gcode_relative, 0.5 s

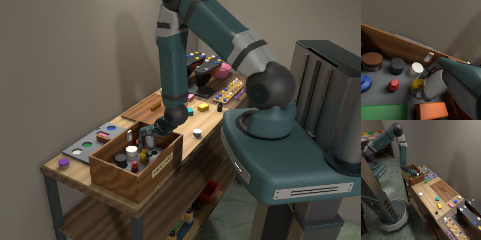R 330 -307 63, 18 10 -98, 37 -93 -3, 15, tips 15 26 124, 15 66 125, 6 44 63. Base. Camera 419 673 774, -18 -85 -50, -98 19 4

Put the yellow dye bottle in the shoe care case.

G91 G1 X0.3 Y0.4 Z-8.4 A-0.1 B0.2 C-0.1 S0.6
